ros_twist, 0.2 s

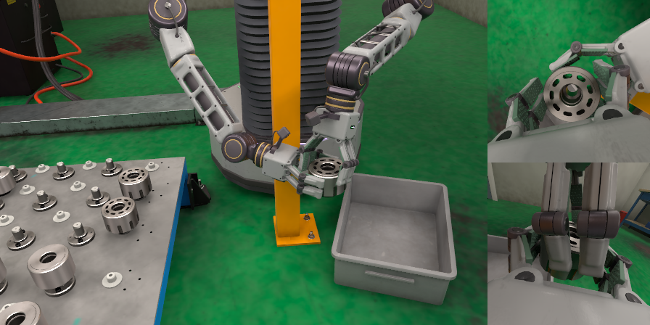R 651 31 352, 49 86 -13, 87 -50 0, 88. L 663 25 372, 25 -23 -94, -68 -73 -1, 88. Camera 1443 -143 901, -85 -2 -53, 2 100 -7

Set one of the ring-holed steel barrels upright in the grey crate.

right_twist: {linear: {x: 0.000, y: -0.001, z: 0.002}, angular: {x: 0.00, y: 0.00, z: 0.00}}
right_gripper: {position: 0.078}
left_twist: {linear: {x: -0.001, y: 0.003, z: -0.001}, angular: {x: 0.00, y: 0.00, z: 0.00}}
left_gripper: {position: 0.078}
